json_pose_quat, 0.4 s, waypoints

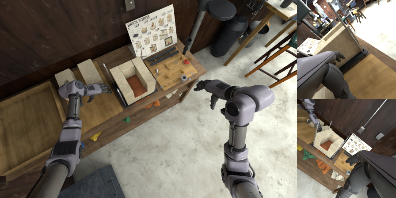R 449 -270 361, 0 0 -100, 86 50 0, 96, tips 15 -12 123, 26 104 125, 5 107 125, -16 106 122, -40 102 103. L 551 329 125, 3 5 -100, -52 85 3, 96, tips 15 30 112, 28 -123 112, 5 -125 113, -18 -124 110, -42 -112 96. Base. Head 0 68. Camera 216 0 934, 37 0 -93, 0 -100 0
{"right": {"position": [0.449, -0.270, 0.361], "rotation": [0.000, -0.498, -0.867, -0.002], "gripper": 0.096, "thumb": [0.015, -0.012, 0.123], "index": [0.026, 0.104, 0.125], "middle": [0.005, 0.107, 0.125], "ring": [-0.016, 0.106, 0.122], "little": [-0.040, 0.102, 0.103]}, "left": {"position": [0.551, 0.329, 0.125], "rotation": [0.020, -0.269, 0.963, 0.022], "gripper": 0.096, "thumb": [0.015, 0.030, 0.112], "index": [0.028, -0.123, 0.112], "middle": [0.005, -0.125, 0.113], "ring": [-0.018, -0.124, 0.110], "little": [-0.042, -0.112, 0.096]}, "base": [0.000, 0.000, 0.000], "head": [-0.001, 1.195]}

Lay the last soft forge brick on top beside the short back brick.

{"right": {"position": [0.450, -0.270, 0.361], "rotation": [0.001, -0.493, -0.870, -0.002], "index": [0.026, 0.106, 0.124], "little": [-0.039, 0.101, 0.104]}, "left": {"position": [0.552, 0.329, 0.125], "index": [0.028, -0.124, 0.112], "middle": [0.005, -0.126, 0.112], "little": [-0.043, -0.115, 0.093]}, "base": [0.078, 0.046, 0.000], "head": [-0.005, 1.193]}
